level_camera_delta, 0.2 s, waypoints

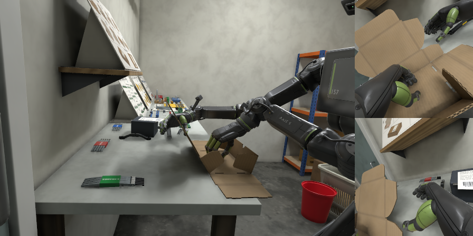R 2 231 906, 0 45 -89, -97 -22 -11, 76, tips 15 1 124, 21 92 126, 4 92 125, -13 93 121, -28 94 107. L 163 276 762, -9 98 15, 99 8 8, 23, tips 16 -31 123, 21 -70 126, 4 -70 125, -13 -72 123, -27 -72 110. Base. Camera 1144, 1 19 98, 100 -5 0

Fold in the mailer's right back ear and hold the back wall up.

R493514481502505500499t500499500i500500500m500500500r500500500l500500500 L504519498500500497533t498527502i500500500m500489503r499496501l500500500 B500500500
